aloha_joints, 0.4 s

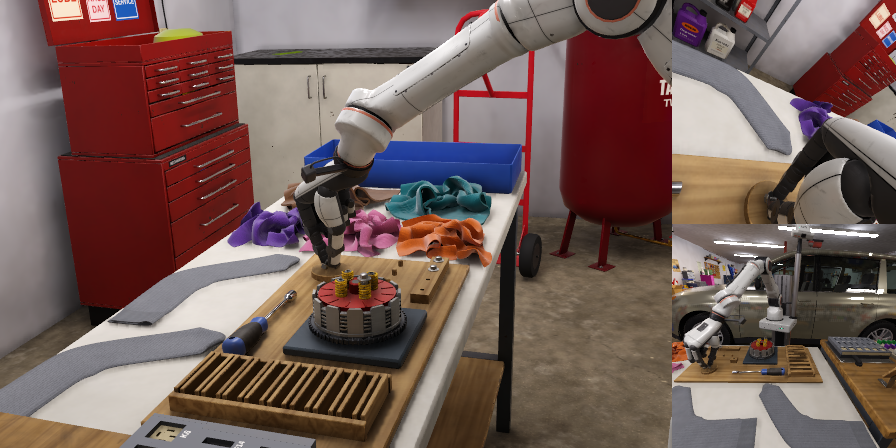R joints -2 40 81 -42 32 32, 819 -25 48, -3 -11 -99, 97 -26 0, 0, tips 21 54 177, 23 77 179, 9 62 104, -14 57 92, -30 55 83. Torso joints 453. Base. Camera 11 933 506, 61 -74 -30, -78 -63 -4
[-0.027, 0.702, 1.410, -0.728, 0.566, 0.550, 0.00, 0.021, 0.054, 0.177, 0.023, 0.077, 0.179, 0.009, 0.062, 0.104, -0.014, 0.057, 0.092, -0.030, 0.055, 0.083, 0.453, 0.000, 0.000, 0.000]

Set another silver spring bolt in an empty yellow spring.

[-0.099, 0.753, 1.343, -1.004, 0.744, 0.629, 0.00, 0.021, 0.054, 0.177, 0.023, 0.076, 0.178, 0.009, 0.062, 0.104, -0.014, 0.057, 0.091, -0.029, 0.055, 0.082, 0.453, 0.000, 0.000, 0.000]
